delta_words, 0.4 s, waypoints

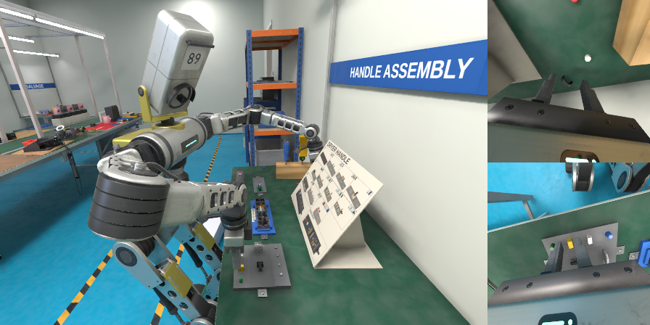R -39 477 500, 0 100 0, 0 0 100, 23. L 354 449 1008, 26 96 -11, 48 -3 88, 47. Base. Camera 524, -2 35 94, 100 4 0

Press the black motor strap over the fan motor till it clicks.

R right 0 tipaway 0 L right 51 down 20 near 22 cw 8 tipright 1 B500500500
